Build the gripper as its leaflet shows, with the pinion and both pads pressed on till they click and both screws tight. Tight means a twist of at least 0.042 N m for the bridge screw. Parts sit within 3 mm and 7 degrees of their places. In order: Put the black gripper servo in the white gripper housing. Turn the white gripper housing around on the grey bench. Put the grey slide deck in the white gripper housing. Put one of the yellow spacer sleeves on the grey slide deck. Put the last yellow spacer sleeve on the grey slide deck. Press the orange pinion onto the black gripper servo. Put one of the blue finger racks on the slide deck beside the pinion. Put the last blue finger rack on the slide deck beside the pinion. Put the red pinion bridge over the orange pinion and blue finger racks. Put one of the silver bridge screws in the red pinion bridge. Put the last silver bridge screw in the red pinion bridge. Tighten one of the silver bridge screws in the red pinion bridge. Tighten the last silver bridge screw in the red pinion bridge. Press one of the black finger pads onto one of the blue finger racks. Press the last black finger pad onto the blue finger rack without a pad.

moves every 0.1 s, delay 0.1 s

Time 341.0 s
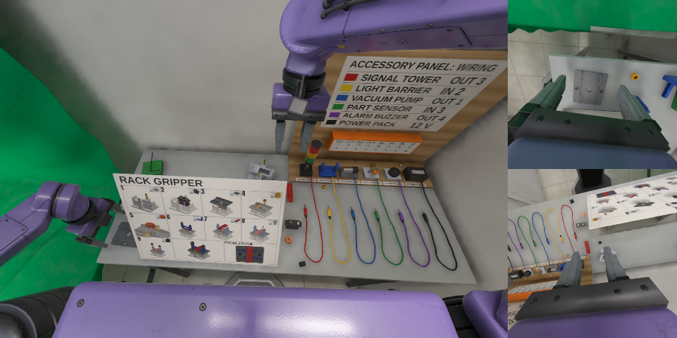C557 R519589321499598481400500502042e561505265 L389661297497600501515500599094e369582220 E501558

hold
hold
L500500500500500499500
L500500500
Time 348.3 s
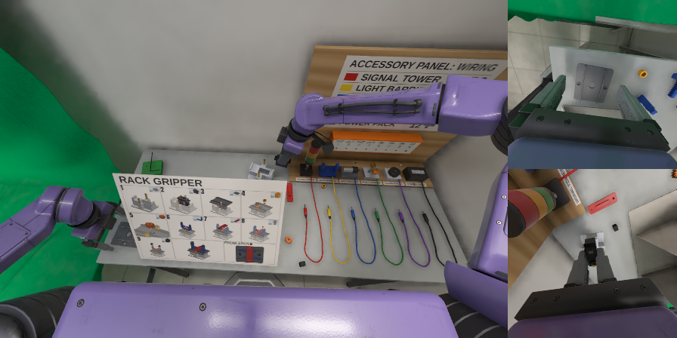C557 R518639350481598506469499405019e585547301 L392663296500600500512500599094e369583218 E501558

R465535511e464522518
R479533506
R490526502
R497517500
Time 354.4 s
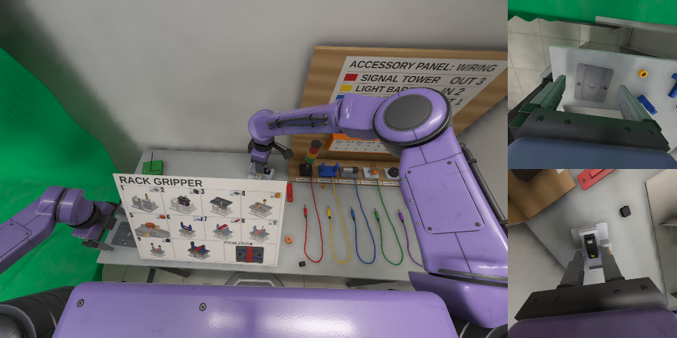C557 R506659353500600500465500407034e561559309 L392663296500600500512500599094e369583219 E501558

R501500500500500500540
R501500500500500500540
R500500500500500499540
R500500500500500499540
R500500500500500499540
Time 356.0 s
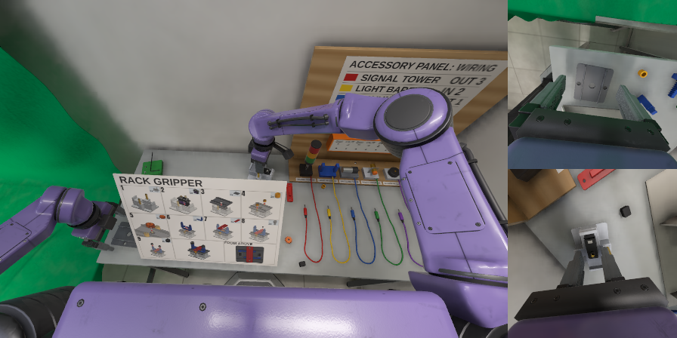C557 R506659353499600500465500406034e562559309 L392663296500600500512500599094e369583219 E501558

R500500500500500499540
R500503500500500499540
R500512500500500500540
R499521500500501500540
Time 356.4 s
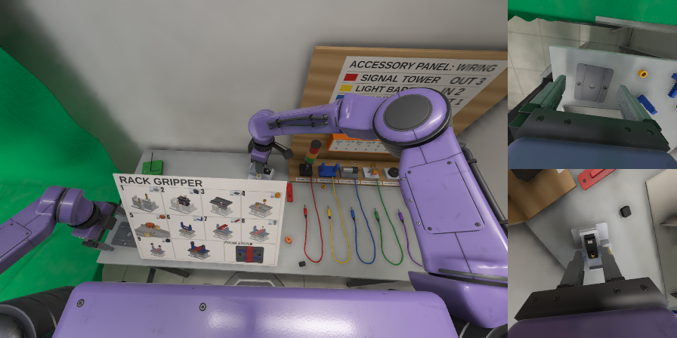C557 R506659354500600500465500406034e561560309 L392663296500600500512500599094e369583219 E501558

R499529500500501500540
R499534501500501499540
R498537501499501499540 L499502504499500500500
R499503505499500500503
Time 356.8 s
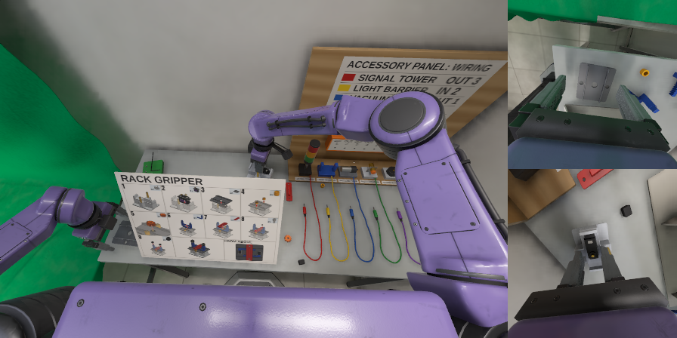C557 R505661356499600502464501407033e560561312 L391663297500600501512499599094e368583222 E501558

hold
hold
R500498505499499501500
R501490505500499501503
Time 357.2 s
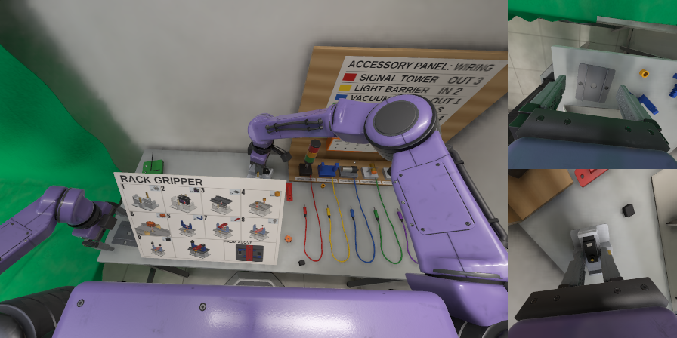C557 R505664355500600500464500407032e559563310 L392663296500600500512500599094e369583220 E501558

R501486504 L501500501500500500500
R500491500
R501494498500500500540 L501499498
R500497499500501500540
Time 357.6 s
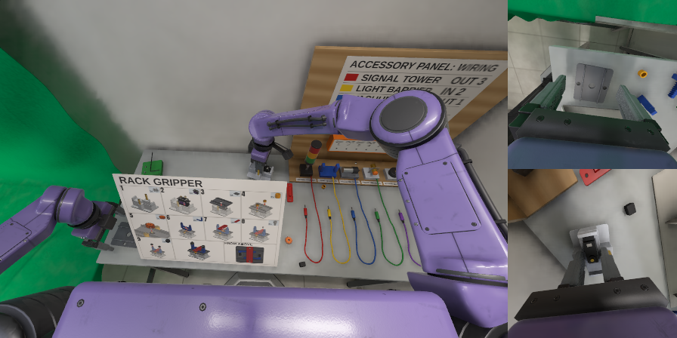C557 R506661355499600501465500406033e560560309 L392663296500600500512500599094e369583219 E501558

R500499501500501500540
R500500501500500500540
R500500500500500500540
R500499500500500500540
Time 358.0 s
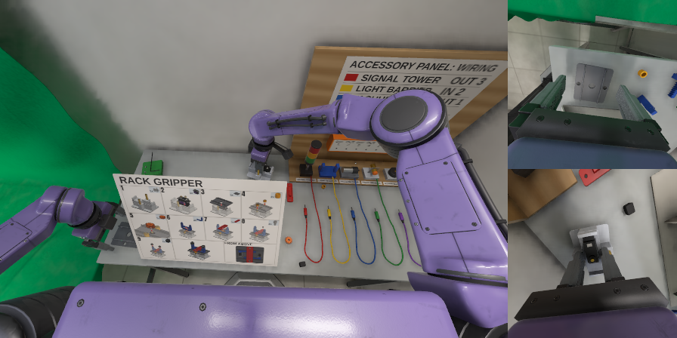C558 R506661354499600500464500407034e560560308 L392663295500600500512500599094e369583218 E501558

R500499499500500500540
R500500500500500500540
R500500500500500500540
R500500500500500500540
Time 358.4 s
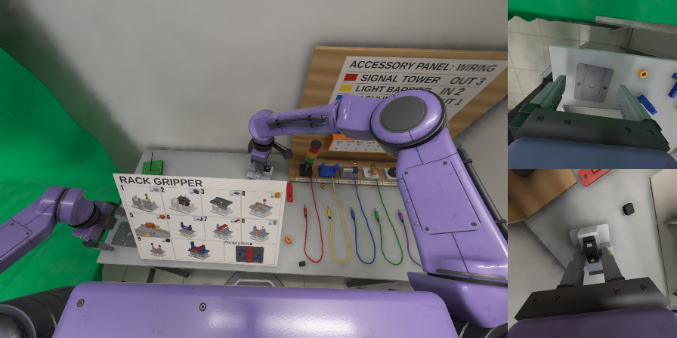C557 R506660355499600500464500407034e560560309 L392663296500600500512500599094e369583219 E501558

R500500500500500500540
R500500500500500500540
R500500500500500500540
R500499500500500500540
R500499500500500500540
R500499500500500500540
R500499499500500500540
R500500499500500500540
R500500499500500500540
R501500500500500500540
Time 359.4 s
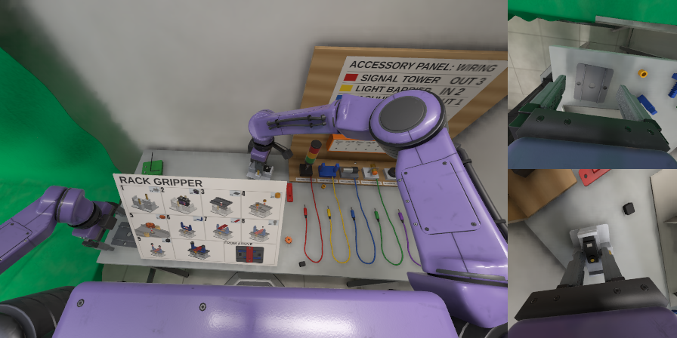C557 R506661355499600500464500407034e560560309 L392663296500600500512500599094e369583219 E501558

R501500500500500500540
R500499500500500500540
R500499500500500500540
R500499500500500500540
R500499500500500500540
R500500500500500500540
R500500500500500500540
R500500500500500500540
R500499500500500500540
R500499500500500500540
R500499499501500500540
R500499500501500500540
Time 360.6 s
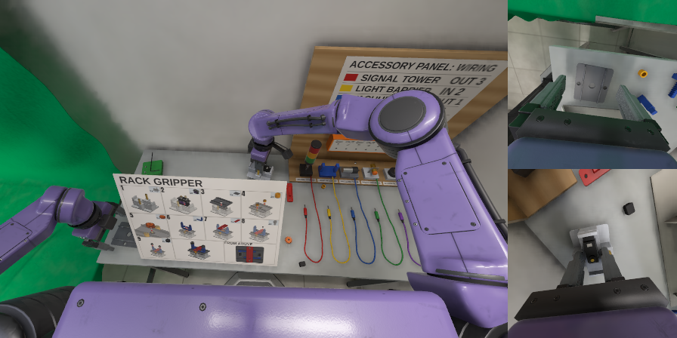C557 R506661355499600500464500407034e560560309 L392663296500600500512500599094e369583219 E501558

R501500499500500500540
R501499500500500500540
R500500500500500500540
R500499500500500500540
R500499500500500500540
R500499499500500500540
R500499500500500500540
R500500500500500500540
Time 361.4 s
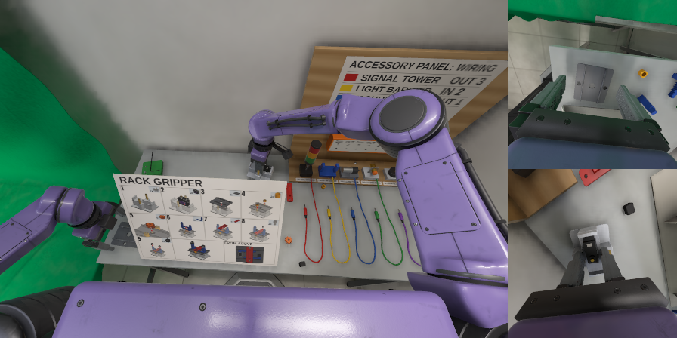C557 R506661355499600501464500407034e560560309 L392663296500600500512500599094e369583219 E501558

R500500500500500500540
R500500500500500500540
R500499500500500500540
R500499499500500500540
R500499499500500500540
R500499499500500500540
R501500500500500500540
R501500500500500500540
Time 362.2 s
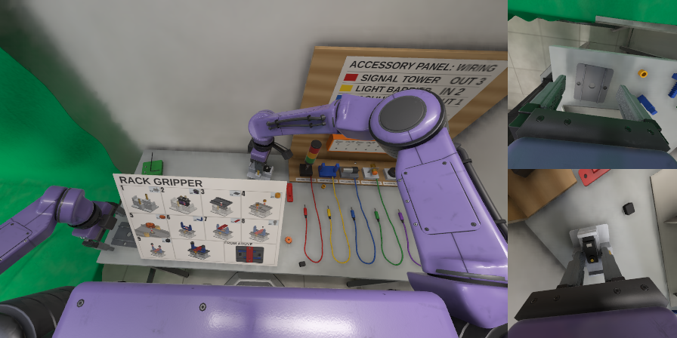C557 R506661355499600501464500407034e560560309 L392663296500600500512500599094e369583219 E501558

R501500500500500500540
R500499500500500500540
R500499500500500500540
R500499500500500500540
R500499500500500500540
R500499500500500500540
R500499500500500500540
R500500500500500500540
R500500500500500500540
R500500499500500500540
R500499499500500500540
R500499499500500500540
R500499500500500500540
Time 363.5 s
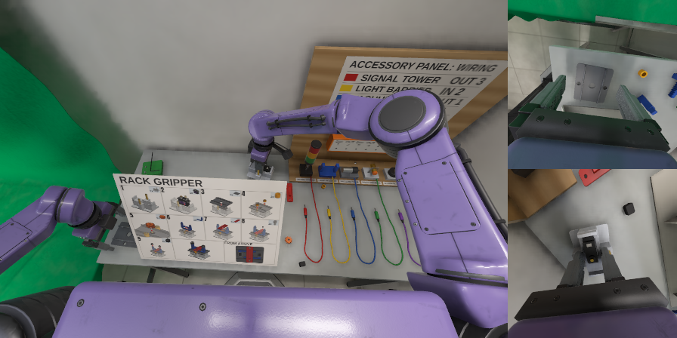C557 R506661355499600500464500407034e560560309 L392663296500600500512500599094e369583219 E501558

R500499500500500500540
R500499500500500500540
R500500500500500500540
R500500500500500500540
R500500500500500500540
R500499500500500500540
R500499500500500500540
R500499500500500500540
R500499500500500500540
R501499499500500500540
R501499499500500500540
R501499500500500500540
R500500500500500500540e503502500
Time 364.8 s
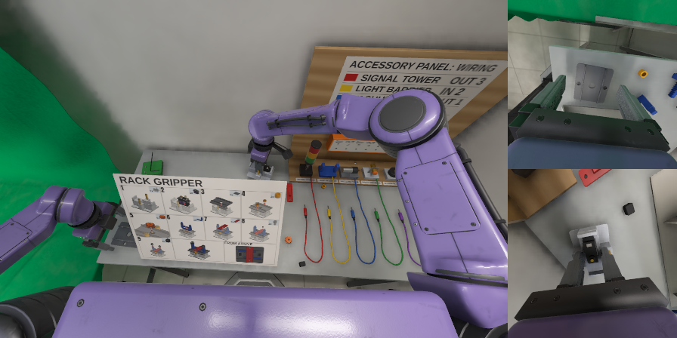C557 R506661355499600500464500407034e560560309 L392663296500600500512500599094e369583219 E501558

R500500500500500500540
R500500500500500500540
R500499500500500500540
R500499500500500500540
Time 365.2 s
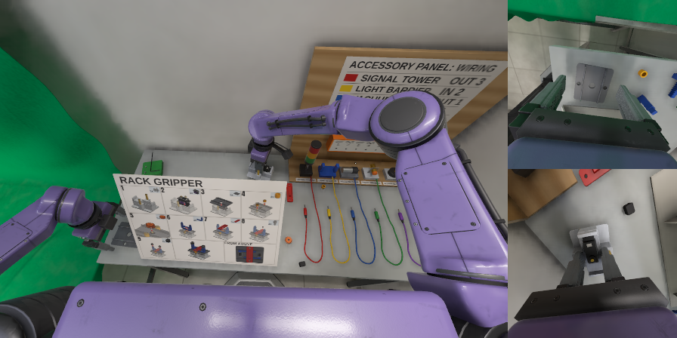C557 R505661355499600500464500407034e560561309 L392663296500600500512500599094e369583219 E501558

R500499499500500500540
R500500500500500500540
R501500500500500500540
R501500500500500500540
R500499499500500500540
R500499499500500500540
R500499500500500500540
R500499500500500500540
R500500500500500500540
R500500500500500500540
R500500500500500500540
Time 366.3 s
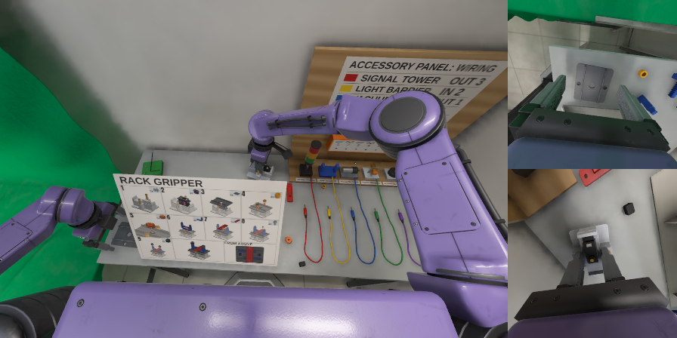C557 R506661355499600500464500407034e560561309 L392663296500600500512500599094e369583219 E501558

R500499500500500500540
R500499499500500500540
R500499499500500500540
R501499500500500500540
R501499500500500500540
R501499500500500500540
R500499500501500500540
R500500500501500500540
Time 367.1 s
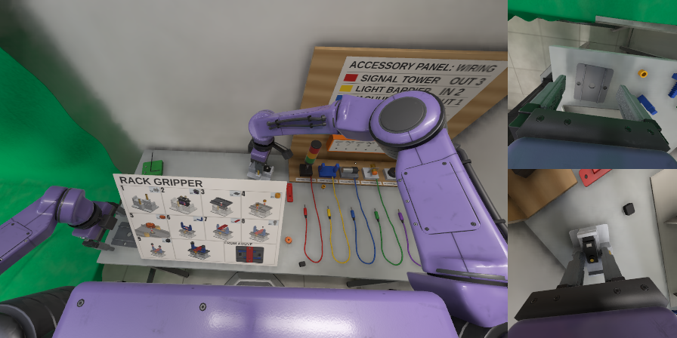C557 R506661355499600500464500407034e560561309 L392663296500600500512500599094e369583219 E501558

R500500500500500500540
R500500500500500500540
R500499500500500500540
R500499500500500500540
R500499499500500500540
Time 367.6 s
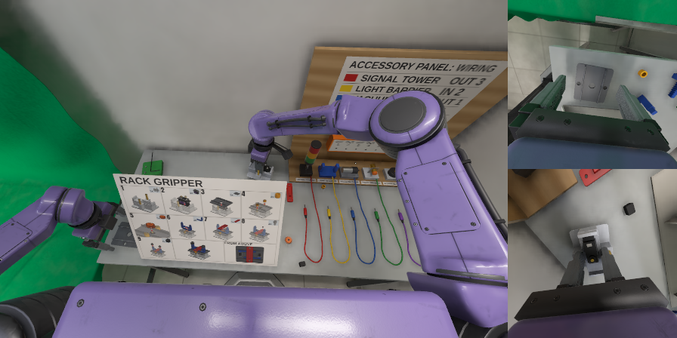C557 R506661355499600501464500407034e560561309 L392663296500600500512500599094e369583219 E501558

R500499499500500500540
R500499499500500500540
R500499500500500500540
R500500500500500500540
R500500500500500500540
R500500500500500500540
R500499500500500500540
R500499500500500500540
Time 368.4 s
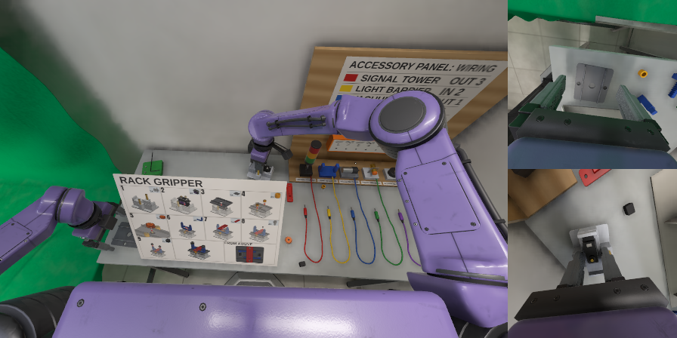C557 R506661355499600501464500407034e560560309 L392663296500600500512500599094e369583219 E501558

R500499500500500500540
R500499500500500500540
R500499500500500500540
R500499500500500500540
R500500500500500500540
R501500499500500500540
R501500499500500500540
R501499499500500500540
R500499500500500500540
R500499500500500500540
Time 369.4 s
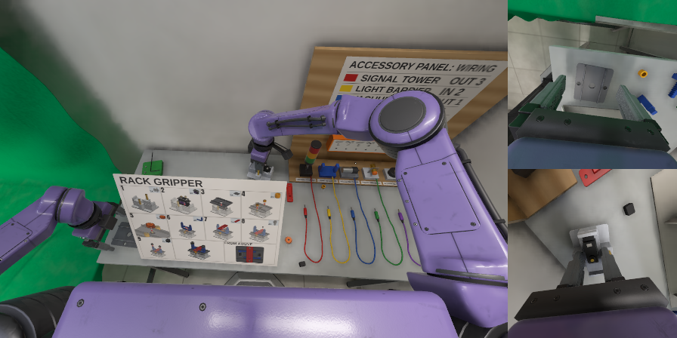C557 R506661355499600501464500407034e560560309 L392663296500600500512500599094e369583219 E501558

R500499500500500500540
R500499500500500500540
R500499500500500500540
R500499500500500500540
R500500500500500500540
R500500500500500500540
R500500500500500500540
R500499500500500500540
R500499499500500500540
R500499499500500500540
R500499500500500500540
R500500500500500500540
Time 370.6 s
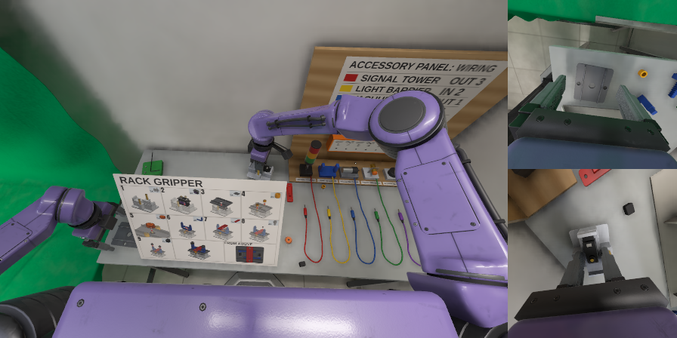C557 R506661355499600500464500407034e560560309 L392663296500600500512500599094e369583219 E501558

R500500500500500500540
R500500500500500500540
R501499500500500500540
R501499500500500500540
R501497500500500500540
R500491499500500500540
R500486499500500500540
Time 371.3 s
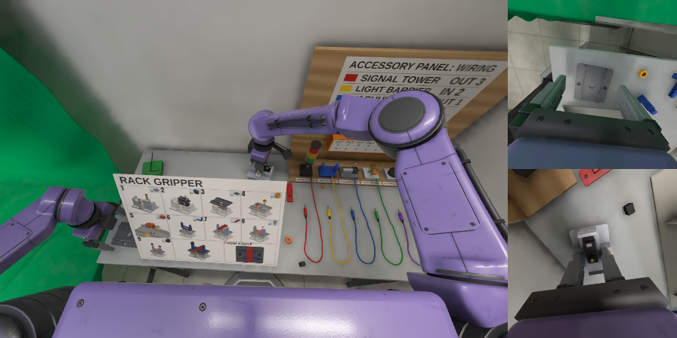C557 R506661355499600500464500407034e560560309 L392663296500600500512500599094e369583219 E501558

R500485500500500500540
R500489500500500500540
R500493500500500500540
R500497500500500500540
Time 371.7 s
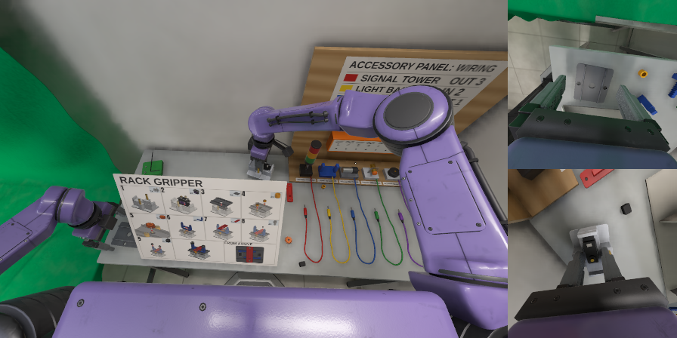C557 R506657355499600500464500407034e561558308 L392663296500600500512500599094e369583219 E501558

R500498500500500500540
R500499500500500500540
R500499500500500500540
R500499500500500500540
R500500500500500500540
R500500500500500500540
R500500500500500500540
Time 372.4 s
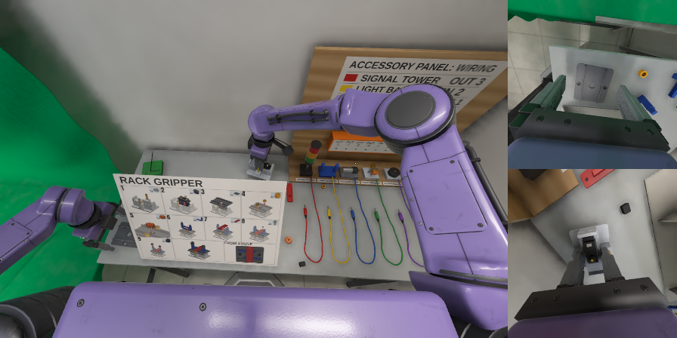C557 R505656355499600500464500407034e561557308 L392663296500600500512500599094e369583219 E501558

R500499500500500500540
R500499500500500500540
R500499499500500500540
R500499500500500500540
R500499500500500500540
R500499500500500500540
R500500500500500500540
R500500499500500500540
R501500500500500500540
R501499500500500500540
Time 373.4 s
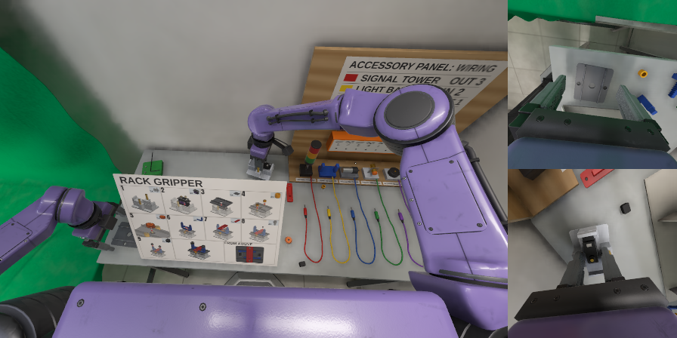C557 R505656355499600500464500407034e561558308 L392663296500600500512500599094e369583219 E501558

R501499500501500500540
R500499500501500500540
R500499499500500500540
R500499499500500500540
R500499499500500500540
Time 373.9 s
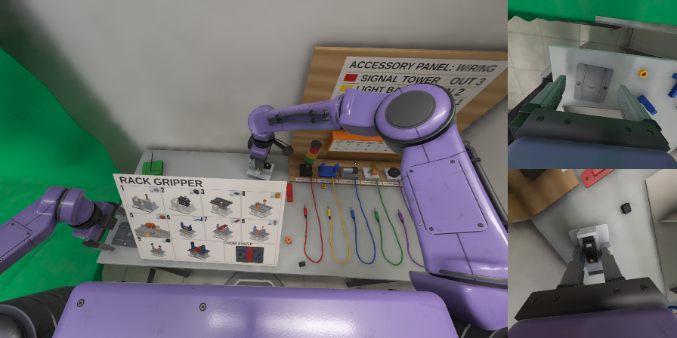C557 R505656355499600501464501407034e561557308 L392663296500600500512500599094e369583219 E501558

R500500500500500500540
R500500500500500500540
R500500500500500500540
R500499500500500500540
R500499500500500500540
R500499500500500500540
R500499500500500500540
